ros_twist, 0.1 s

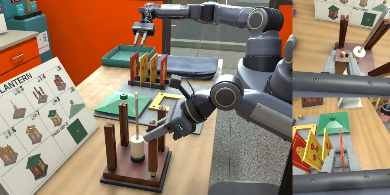R 600 -375 193, 22 79 -57, 96 -27 0, 24. L 508 389 173, 78 -14 -61, -18 -98 0, 21. Base. Camera 480 995 582, 5 -89 -45, -100 -6 -1

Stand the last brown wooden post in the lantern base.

right_twist: {linear: {x: 0.000, y: 0.000, z: 0.000}, angular: {x: 0.00, y: 0.00, z: 0.00}}
right_gripper: {position: 0.024}
left_twist: {linear: {x: 0.001, y: -0.002, z: -0.025}, angular: {x: 0.00, y: 0.00, z: 0.00}}
left_gripper: {position: 0.010}
cmd_vel: {linear: {x: 0.000, y: 0.000}, angular: {z: 0.00}}
